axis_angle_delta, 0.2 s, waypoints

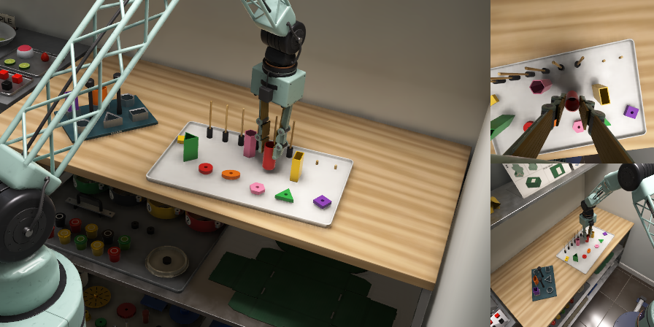R 816 -229 937, 0 0 -100, -25 -97 0, 34. Base. Camera -691 -732 1987, 76 29 -57, 40 -91 7

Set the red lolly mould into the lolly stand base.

position: -0.5 2.1 3.8; rotation: -0.15 -0.18 -0.97 0.3; gripper: 0.0
base: 0.0 0.0 0.0
